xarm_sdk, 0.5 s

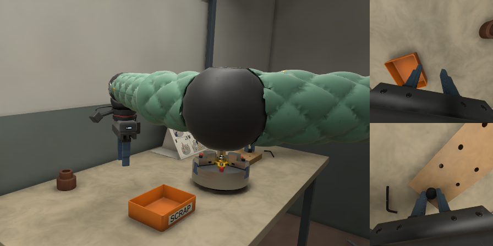R 768 -276 42, 0 -1 -100, 52 85 -1, 25. L 850 450 151, 1 0 -100, 87 -50 0, 46. Base. Camera 208 1048 451, 57 -80 -21, -81 -59 5
right.set_servo_cartesian([767.9, -275.8, 42.2, -179.7, 0.0, 148.6])
right.set_gripper_position(190)
left.set_servo_cartesian([850.1, 450.0, 151.4, 179.9, -0.3, 60.1])
left.set_gripper_position(354)
base.move(0.0, 0.0, 0.0)

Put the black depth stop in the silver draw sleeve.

right.set_servo_cartesian([767.5, -276.3, 78.6, -179.7, 0.0, 148.6])
right.set_gripper_position(0)
left.set_servo_cartesian([850.0, 450.1, 151.4, 179.8, -0.3, 60.1])
